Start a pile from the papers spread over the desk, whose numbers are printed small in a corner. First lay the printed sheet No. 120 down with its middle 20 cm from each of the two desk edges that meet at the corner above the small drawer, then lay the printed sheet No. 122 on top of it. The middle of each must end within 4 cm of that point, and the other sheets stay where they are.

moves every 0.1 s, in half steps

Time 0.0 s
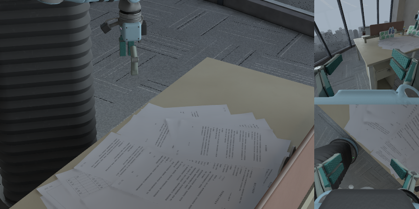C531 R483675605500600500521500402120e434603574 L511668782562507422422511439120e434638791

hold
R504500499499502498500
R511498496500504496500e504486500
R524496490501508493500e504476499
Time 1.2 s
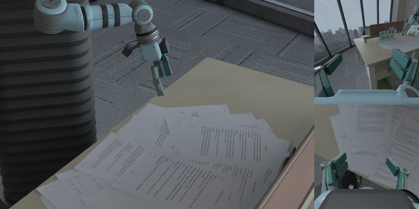C531 R508686592530595499488503401101e432625579 L511668782562507422422511439120e435637791

R549588478497518477492
R549590478497520477500
R547586477498520479495
R541580479497518482500
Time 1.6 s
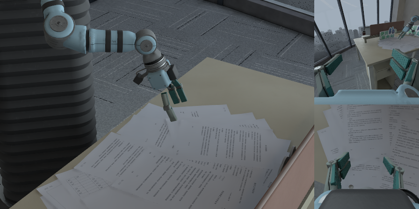C531 R519705587542591495476506403089e434642591 L511668782562507422422511438120e435637791

R536570481498514484500
R527552487497510486500
R517532493498508490500
R507518497
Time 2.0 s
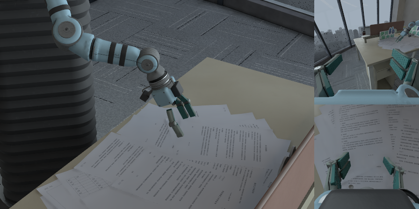C531 R524714585547588492470507405089e439648599 L511668782562507422422511438120e435637791

R502506499
hold
hold
R501502502499500498493
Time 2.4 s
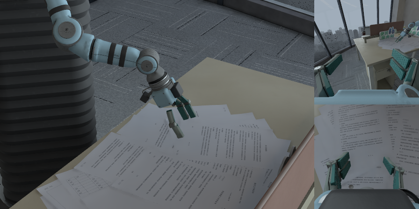C531 R524715585548587491469507405089e439649600 L511668782562507422422511439120e435637791

R501504504499504498500
R502510506500506500480
R506520509500510500500
R508530510501514497493
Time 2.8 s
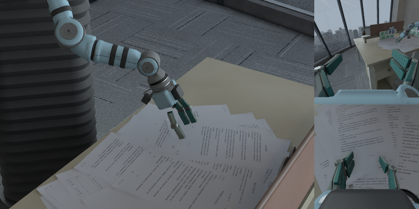C531 R525718586548587488464507407068e440650602 L511668782562507422422511439120e435637791

R507534508
R502532506500506500500
R501524502
R500516500
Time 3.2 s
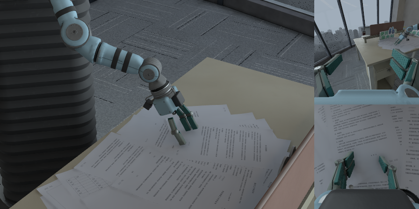C531 R526724587548587487461508408068e443652607 L511668782562507422422511439120e435637791

hold
R500502500
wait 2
R500504500
R500506500
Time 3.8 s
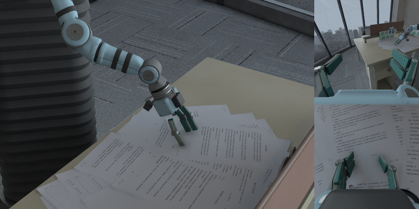C531 R526725587548587487461508408068e444652608 L511668782562507422422511439120e435637791

hold
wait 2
R500506500500500500500
R499504498500500500496
R497504499502502499500
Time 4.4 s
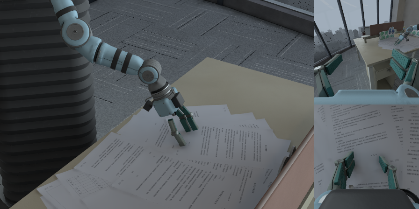C531 R526725587549586487461508408066e444652608 L511668782562507422422511439120e435637791

R497504499502502499490
R499504498503504501500
R499504496503506501490
R499504496503506501500
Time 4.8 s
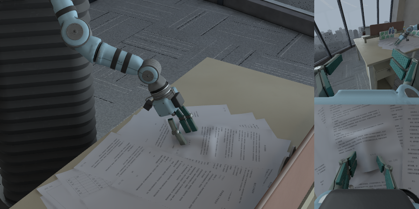C531 R525725587549586488459510410055e443652607 L511668782562507422422511439120e435637791

R497504499502506499500
hold
hold
hold
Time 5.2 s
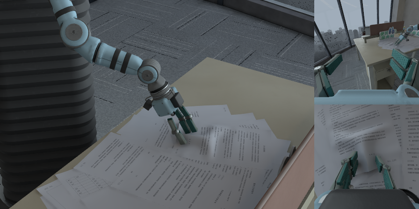C531 R525725587549586487456511411049e443652607 L511668782562507422422511439120e435637791

R499504498501500502494
hold
hold
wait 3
R499504498502504499495
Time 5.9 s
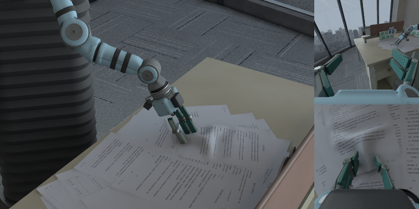C531 R525725587549586487456512411043e443652607 L511668782562507422422511439120e435637791

R499504496506510500490
R499504496510516498490
R498506494510518498492
hold
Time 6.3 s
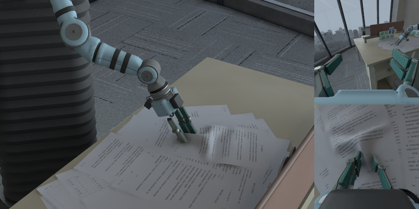C531 R525725586549586487448517416027e443652607 L511668782562507422422511439120e435637791

hold
hold
R500504500503502501490
R500504500503502501490
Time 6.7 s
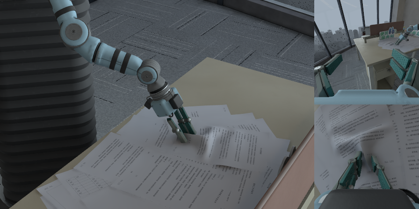C531 R525724586549586487446518418022e443652607 L511668782562507422422511439120e435637791

hold
hold
R499504498498500501493
R500502500
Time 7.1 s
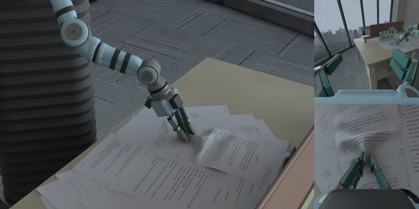C531 R525724586549586487446519418012e443652607 L511668782562507422422511439120e435637791

R500498500501500502494
R499494498501500502494
R497490499
R500488500
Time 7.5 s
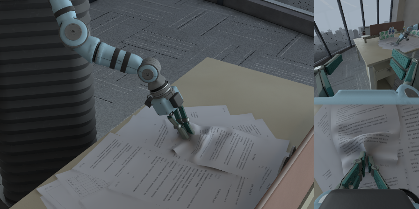C531 R525723586549586487446518418005e442652606 L511668782562507422422511439120e435637791

R500484500
R501478502
R501466502
R501446504500498500500
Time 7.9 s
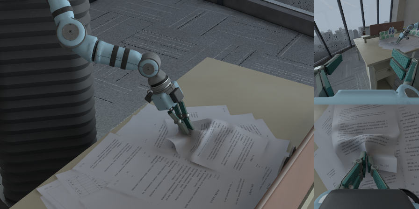C531 R525718586549586487446518418003e440651603 L511668782562507422422511439120e435637791

R504428511498496501500
R508416520498496501500
R513414532498494501500
R520414546498490501500
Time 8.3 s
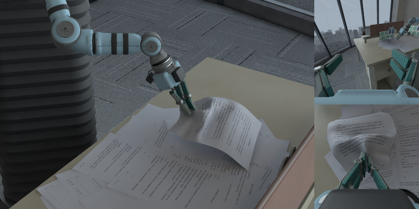C531 R526702591549586487448516416003e438647598 L511668782562507422422511439120e435637791

R523420553498488501500
R522432549498488501500
R518446540500490500500
R510464526500494500500
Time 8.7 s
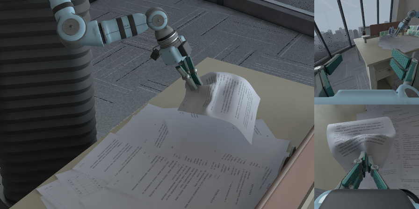C531 R531687600550586489455515412003e443646599 L511668782562507422422511439120e435637791

R506480515501496502500
hold
hold
hold
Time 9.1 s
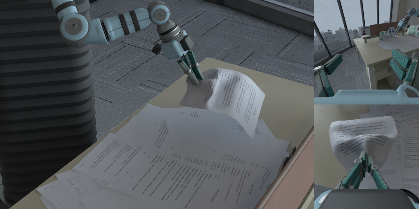C531 R531685602549587490456515411003e445646600 L511668782562507422422511439120e435637791

hold
hold
hold
hold
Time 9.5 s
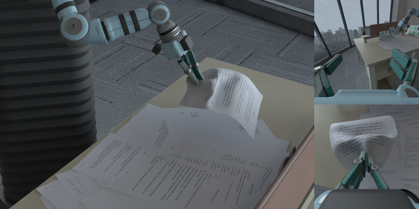C531 R531685602549587490456515411003e445646600 L511668782562507422422511439120e435637791

hold
hold
hold
hold
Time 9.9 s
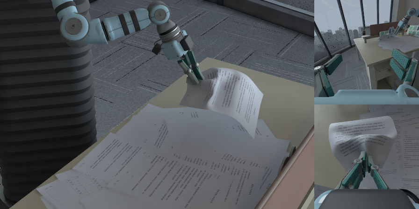C531 R531685602549587490456515411003e445646600 L511668782562507422422511439120e435637791

hold
hold
hold
hold
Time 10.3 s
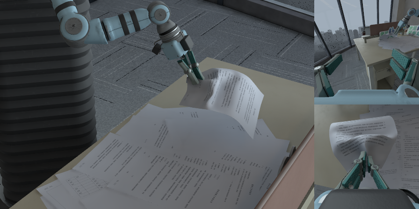C531 R531685602549587490456515411003e445646600 L511668782562507422422511439120e435637791

hold
hold
hold
hold
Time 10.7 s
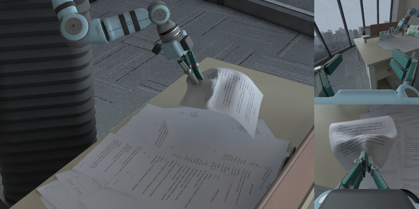C531 R531685602549587490456515411003e445646600 L511668782562507422422511439120e435637791

hold
hold
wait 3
R504498511499498498500
R512496523499496496500
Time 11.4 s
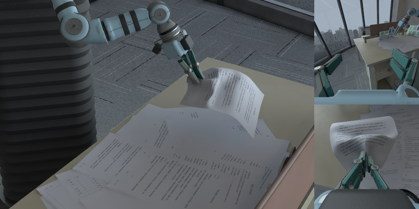C531 R532684604550586490457515411003e445646600 L511668782562507422422511439120e435637791

R525492546498494494500
R535488566496490491500
R544486584496488489500
R551484596495486487500
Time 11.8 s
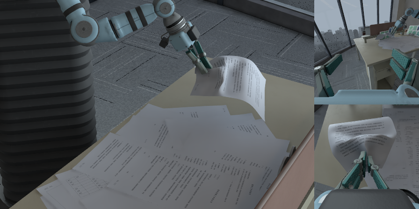C531 R540682618556583492465515408003e450651612 L511668782562507422422511438120e435637791

R551484600495484487500
R548486604495484487500
R544490605495484487500
R542492604495484487500
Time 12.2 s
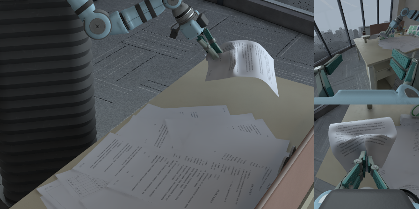C531 R550680639563577495477513404003e457654631 L511668782562507422422511438120e435637791

R539494609496482489500
R537500608494482490500
R527518595495484493500
R516540578497484499500
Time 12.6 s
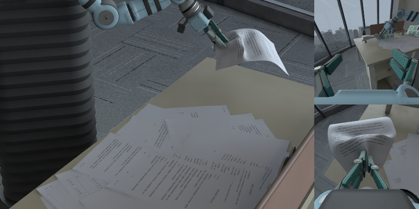C531 R558682661567574500489510401003e461652649 L511668782562507422422511438120e435637791

R498564538499490507500
R483580500500496511500
R472586479501498514500
R469582471501500514500
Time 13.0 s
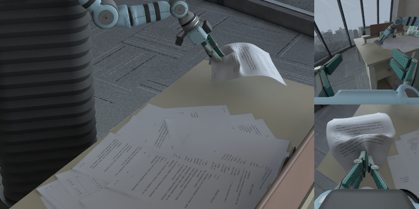C531 R554698661560580502491509401003e461652650 L511668782562507422422511439120e435637791

R466576468500500515500
R465566471499500513500
R467558470500500511500
R467554470500500511500
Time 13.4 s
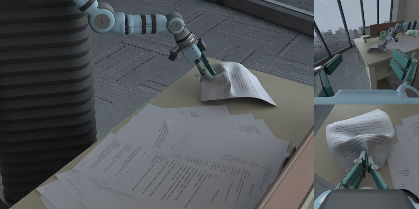C531 R547712655553585501490508401003e458654646 L511668782562507422422511439120e435637791

R473542476499500509500
R483528485500500504495
R493514492
hold
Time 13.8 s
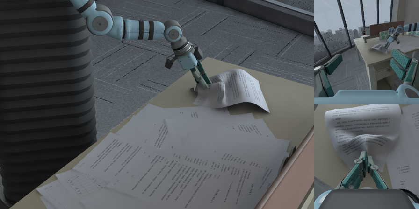C531 R544717653551586501490507401002e457655644 L511668782562507422422511439120e435637791

hold
R498498501
hold
hold
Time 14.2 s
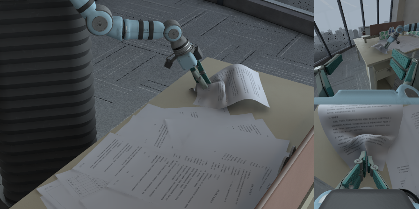C531 R544717653551586501490507401002e456656644 L511668782562507422422511439120e435637791

hold
hold
hold
hold
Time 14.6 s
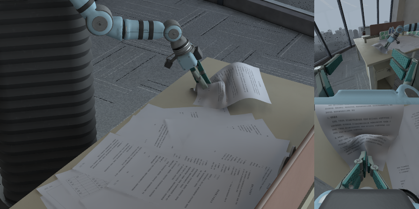C531 R544717653551586501490507401002e456656644 L511668782562507422422511439120e435637791

hold
hold
hold
R504502509
R506506521
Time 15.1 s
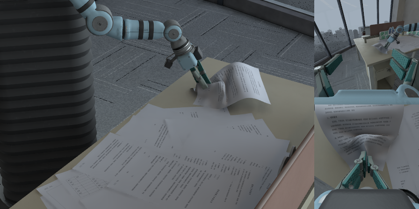C531 R544717653551586501490507401002e457655645 L511668782562507422422511439120e435637791

R509508533
R510510537
R509514527
R503518512501500502510
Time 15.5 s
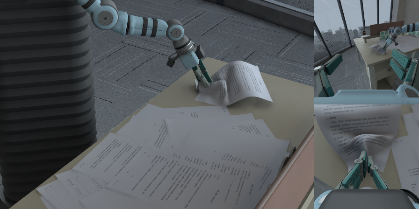C531 R547719660551586501490507401002e461652650 L511668782562507422422511438120e435637791

R499514503
R500508500500500500500
hold
R500500500500500500516
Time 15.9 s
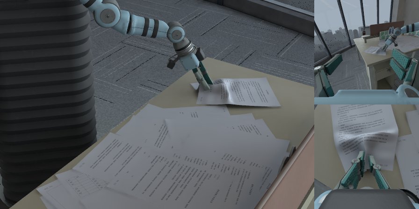C531 R547721660550586501490507401012e462651650 L511668782562507422422511439120e435637791

hold
hold
hold
R499500498500500500512
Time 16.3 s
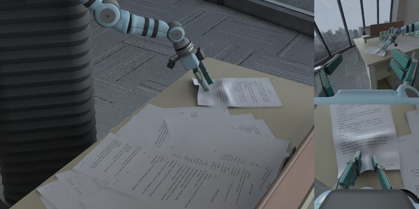C531 R547721660550587501490507401028e462651650 L511668782562507422422511439120e435637791

R497496499
R496492500500500500506
R492486501
R489482500500500500503
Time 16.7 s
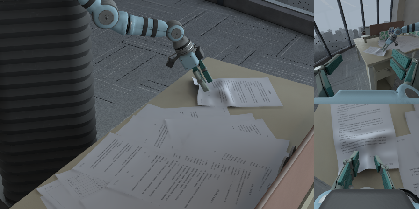C531 R546720660550587501490507401042e460653650 L511668782562507422422511439120e435637791

R485472500
R484462498
R487450499
R493446499
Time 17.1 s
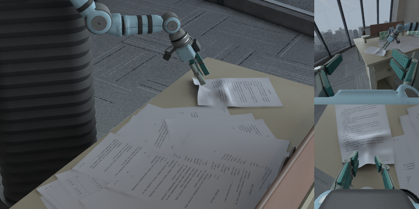C531 R543712660550586501490507401045e455657649 L511668782562507422422511439120e435637791

R497458499
R500472500
R500486500
hold
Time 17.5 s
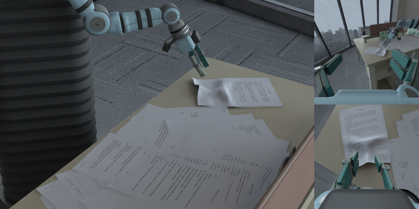C531 R542705660550587501490507401045e454657648 L511668782562507422422511439120e435637791

hold
R498498490
R493498477500502500500
R487498456500504500500
